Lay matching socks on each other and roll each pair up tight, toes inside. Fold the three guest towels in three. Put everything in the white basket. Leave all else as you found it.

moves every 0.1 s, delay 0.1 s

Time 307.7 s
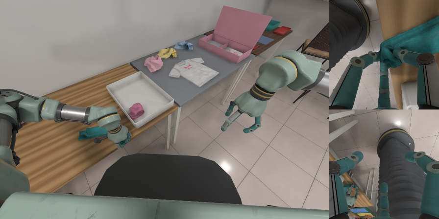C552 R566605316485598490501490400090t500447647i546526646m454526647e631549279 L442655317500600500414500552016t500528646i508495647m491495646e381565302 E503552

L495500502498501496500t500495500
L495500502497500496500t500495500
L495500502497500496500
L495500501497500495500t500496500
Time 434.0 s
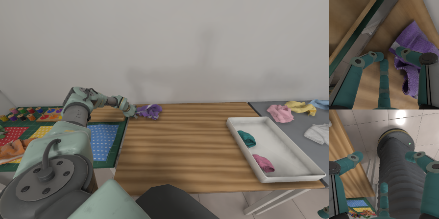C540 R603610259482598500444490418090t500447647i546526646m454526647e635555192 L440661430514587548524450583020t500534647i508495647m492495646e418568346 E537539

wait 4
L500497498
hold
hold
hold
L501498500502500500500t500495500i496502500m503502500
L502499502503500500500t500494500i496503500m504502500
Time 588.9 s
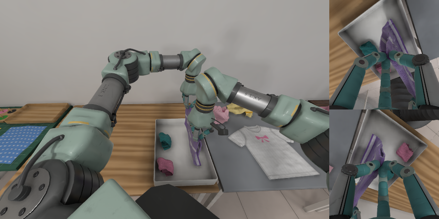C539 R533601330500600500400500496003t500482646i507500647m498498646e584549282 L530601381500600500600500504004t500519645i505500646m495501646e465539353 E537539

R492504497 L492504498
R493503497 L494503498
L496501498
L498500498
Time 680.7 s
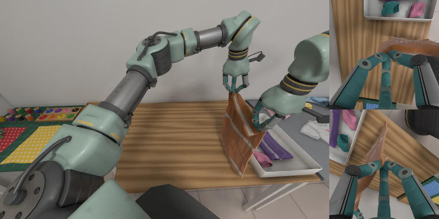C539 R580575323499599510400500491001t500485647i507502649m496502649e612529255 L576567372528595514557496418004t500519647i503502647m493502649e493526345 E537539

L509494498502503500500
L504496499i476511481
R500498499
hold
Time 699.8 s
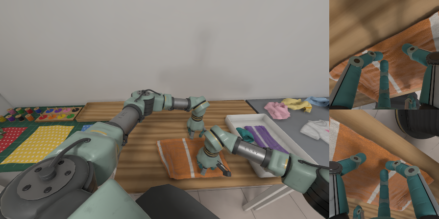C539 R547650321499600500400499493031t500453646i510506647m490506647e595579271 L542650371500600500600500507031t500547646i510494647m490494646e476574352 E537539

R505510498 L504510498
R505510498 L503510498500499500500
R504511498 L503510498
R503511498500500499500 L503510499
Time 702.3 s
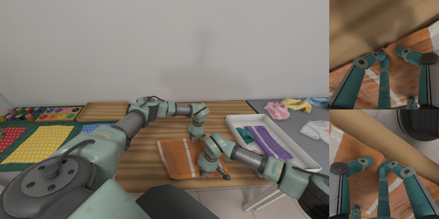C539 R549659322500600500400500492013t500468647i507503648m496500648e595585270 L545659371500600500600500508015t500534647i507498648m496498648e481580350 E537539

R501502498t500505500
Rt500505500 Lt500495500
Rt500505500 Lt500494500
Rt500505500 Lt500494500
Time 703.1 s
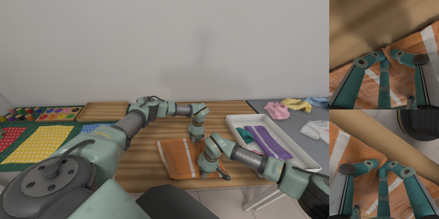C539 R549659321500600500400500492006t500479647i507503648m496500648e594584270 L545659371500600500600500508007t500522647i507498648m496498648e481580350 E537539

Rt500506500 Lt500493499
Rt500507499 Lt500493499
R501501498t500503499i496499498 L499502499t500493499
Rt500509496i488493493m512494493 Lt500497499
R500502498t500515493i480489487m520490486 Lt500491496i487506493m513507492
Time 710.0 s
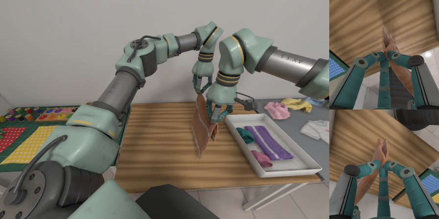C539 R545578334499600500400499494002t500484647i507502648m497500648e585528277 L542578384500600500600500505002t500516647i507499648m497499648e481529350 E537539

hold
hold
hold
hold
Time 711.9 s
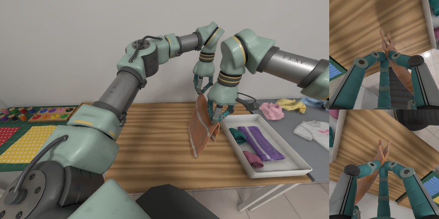C539 R547583336499600500400499494002t500484647i507502648m497500648e588532278 L544583386500600500600500505002t500516647i507499648m497499648e484533351 E537539

B540452501
B543448501
B546445500
B548443500
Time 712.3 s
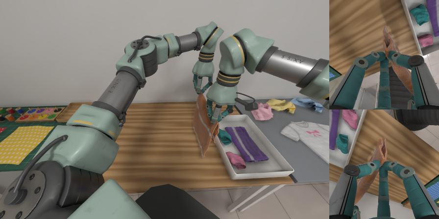C539 R549581332500600500400500495002t500484647i507502648m497500648e590531274 L547581382500600500600500504002t500516647i507499648m497499648e486532348 E537539

B549442500
B549441500
B549441500
B548443500
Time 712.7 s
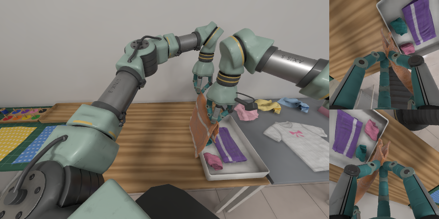C539 R546582332499600500400499495002t500484647i507502648m497500648e586532275 L543582383500600500600500504002t500516647i507499648m497499648e482532348 E537539

B547445500
B545448500
B541451501
B537455501
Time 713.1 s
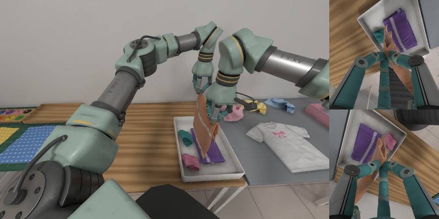C539 R548578334499600500400499493002t500484647i507502648m497500648e588527277 L545578384500600500600500506002t500516647i507499648m497499648e483528349 E537539

B533460500
B530466500
B524472500
B519478500
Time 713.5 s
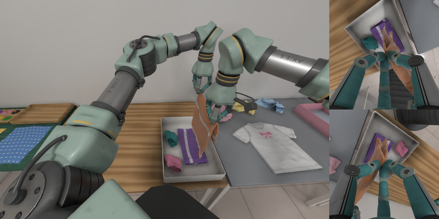C540 R550579332499600500400499494002t500484647i507502648m497500648e589529275 L547579382499600500600501505002t500516647i507499648m497499648e485529348 E537539

B513484500
B508491500
hold
hold
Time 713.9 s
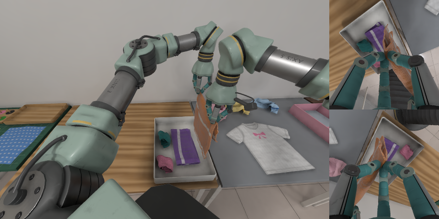C538 R548577338499600500400499493002t500484647i507502648m497500648e588527281 L545577388499600500600501506002t500516647i507499648m497499648e483527353 E537539

hold
hold
hold
hold
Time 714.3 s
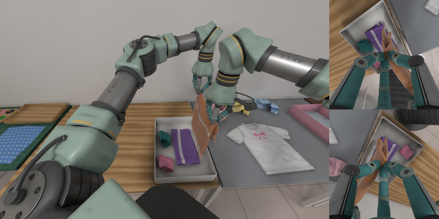C538 R548577338500600500400500493002t500484647i507502648m497500648e590527281 L545577388500600500600500506002t500516647i507499648m497499648e484527353 E537539

hold
hold
hold
hold
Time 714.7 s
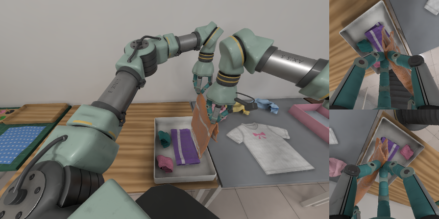C538 R548577338499600500400499493002t500484647i507502648m497500648e589527281 L545577388499600500600501506002t500516647i507499648m497499648e484527353 E537539

hold
R501499498
L501499497
hold
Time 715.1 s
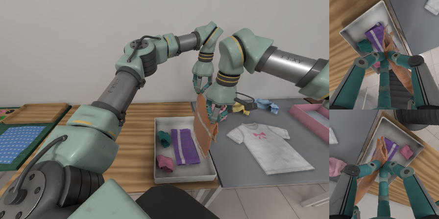C538 R548577338500600500400500493002t500484647i507502648m497500648e589527281 L545577388500600500600500506002t500516647i507499648m497499648e484527353 E537539

hold
hold
hold
hold
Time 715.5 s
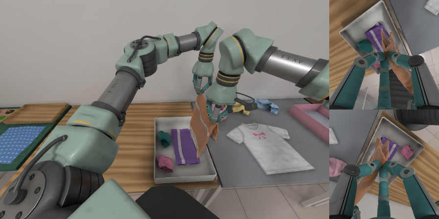C538 R548577338499600500400499493002t500484647i507502648m497500648e589527281 L545577388500600500600500506002t500516647i507499648m497499648e484527353 E537539

hold
hold
hold
hold
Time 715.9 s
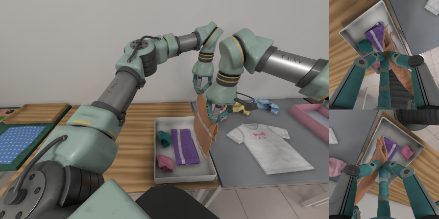C538 R548577338500600500400499493002t500484647i507502648m497500648e589527281 L545577388500600500600500506002t500516647i507499648m497499648e484527353 E537539

hold
hold
hold
hold
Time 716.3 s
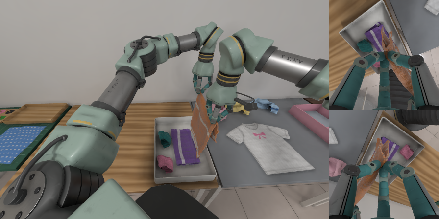C538 R548577338500600500400499493002t500484647i507502648m497500648e589527281 L545577388500600500600500506002t500516647i507499648m497499648e484527353 E537539

hold
hold
hold
hold
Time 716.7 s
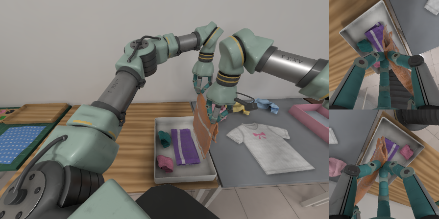C538 R548577338500600500400499493002t500484647i507502648m497500648e589527281 L545577388500600500600500506002t500516647i507499648m497499648e484527353 E537539

hold
hold
hold
hold
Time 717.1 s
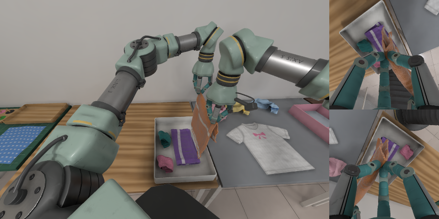C538 R548577338500600500400499493002t500484647i507502648m497500648e589527281 L545577388500600500600500506002t500516647i507499648m497499648e484527353 E537539

hold
hold
hold
hold
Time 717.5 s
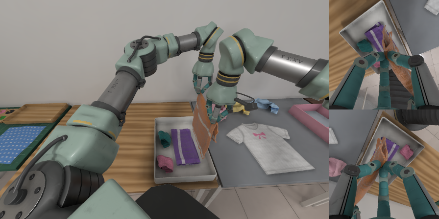C538 R548577338500600500400499493002t500484647i507502648m497500648e589527281 L545577388500600500600500506002t500516647i507499648m497499648e484527353 E537539

hold
hold
hold
hold
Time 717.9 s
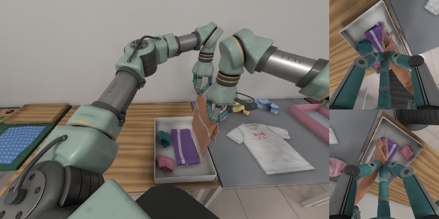C538 R548577338500600500400499493002t500484647i507502648m497500648e589527281 L545577388500600500600500506002t500516647i507499648m497499648e484527353 E537539

hold
hold
hold
hold
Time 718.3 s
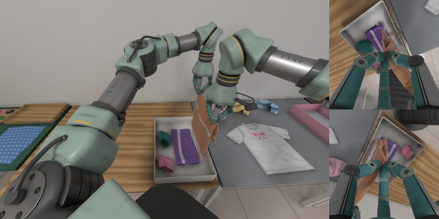C538 R548577338500600500400499493002t500484647i507502648m497500648e589527281 L545577388500600500600500506002t500516647i507499648m497499648e484527353 E537539

hold
hold
hold
hold
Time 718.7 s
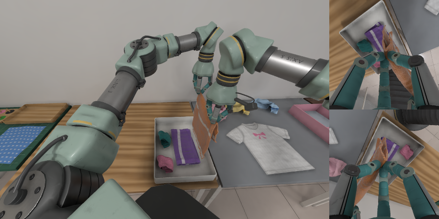C538 R548577338500600500400499493002t500484647i507502648m497500648e589527281 L545577388500600500600500506002t500516647i507499648m497499648e484527353 E537539

hold
hold
hold
hold
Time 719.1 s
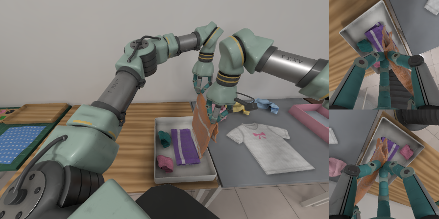C538 R548577338500600500400499493002t500484647i507502648m497500648e589527281 L545577388500600500600500506002t500516647i507499648m497499648e484527353 E537539

hold
hold
hold
hold
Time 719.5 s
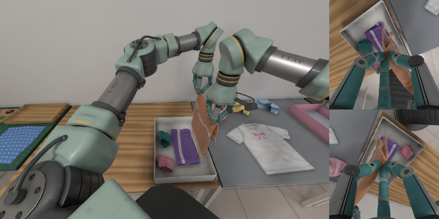C538 R548577338500600500400499493002t500484647i507502648m497500648e589527281 L545577388500600500600500506002t500516647i507499648m497499648e484527353 E537539

hold
hold
hold
hold
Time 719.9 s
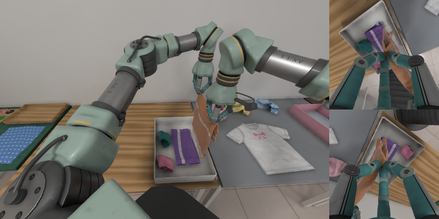C538 R548577338500600500400499493002t500484647i507502648m497500648e589527281 L545577388500600500600500506002t500516647i507499648m497499648e484527353 E537539

R502500499 L501500499
R503502499 L502501500
R504504500 L503503500
R505506501 L504504501
R506507502 L505506501500499500500
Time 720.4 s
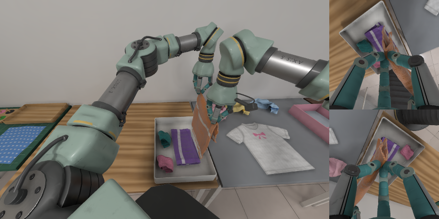C538 R549578338500600500400500493002t500484647i507502648m497500648e590527281 L546578389500600500600500506002t500516647i507499648m497499648e485528353 E537539

R507509502500499500500 L505506502
R507509502 L505507501
R506510502 L505508501501499500500
R506510501 L505508500
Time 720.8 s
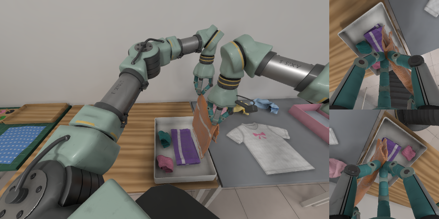C538 R551581339500600500400499493002t500484647i507502648m497500648e590529281 L547580390500600499600500507002t500516647i507499648m497499648e487529353 E537539

R505510501 L504509500
R505511500501499499500 L503508499500499500500
R505511499 L503508499
R505511499 L502509498500499499500
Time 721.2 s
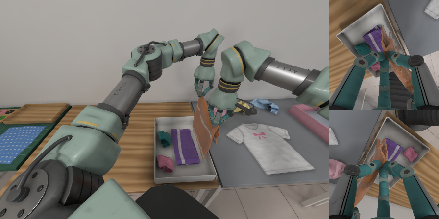C538 R552584340500600500400500492002t500484647i507502648m497500648e591531281 L548583391500600500600500507002t500516647i507499648m497499648e489531353 E537539

R504512498500499500500 L502509498
R504512498 L502510498501499500500
R503512498 L501510498501499500500
R503512498500499500500 L501510498
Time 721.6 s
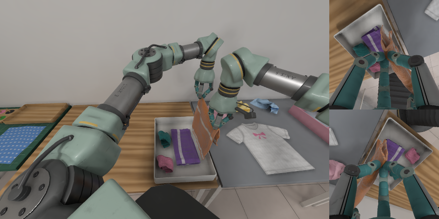C538 R554588340500600500400500491002t500484647i506502648m497500648e592534281 L549586391500600500600500508002t500516647i507499648m497499648e489533353 E537539

R503511498 L500510497500499500500
R500511498 L499509498
R498510498 L497509498500499500500
R494508498 L493507498
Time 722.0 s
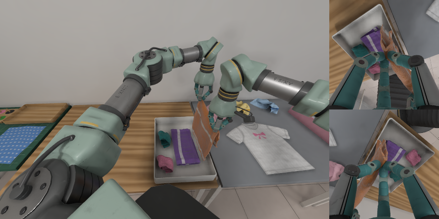C538 R555592341500600500400500490002t500484647i506502648m497500648e593537281 L549590391500600500600500509002t500516647i507499648m497499648e489535354 E537539

R491506498 L490506497
R488503498 L487503497
R487501497 L487501497
R486500497 L486500497
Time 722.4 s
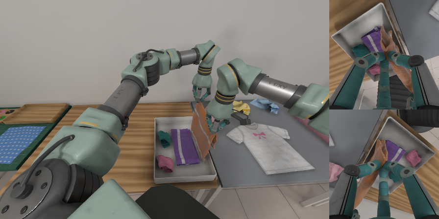C538 R552595340500600500400500490002t500484647i506502648m497500648e592538282 L547592391500600500600500510002t500516647i507499648m497499648e485537355 E537539

R487499497 L487499497
R487499498 L486499497
R487499498 L486499497
R486499498 L486499497
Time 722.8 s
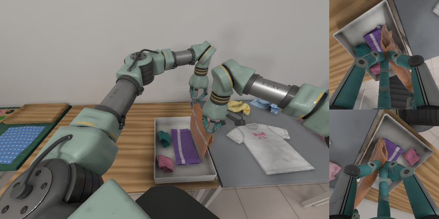C538 R548595340500600500400500490002t500484647i506502648m497500648e590539283 L543593390500600500599500510002t500516647i507499648m497499648e481537356 E537539

R486499497 L486499497
R486499497 L487498497
R487499497 L486498498
R487500497 L487499497
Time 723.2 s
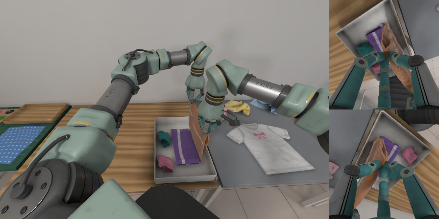C538 R544595340500600500400500490002t500484647i506502648m497500648e588539285 L539593390500600500599500510002t500516647i507499648m497499648e476537357 E537539

R487500497 L486500497
R487500497 L487500497
R487500498 L487500498
R487501498 L487501498
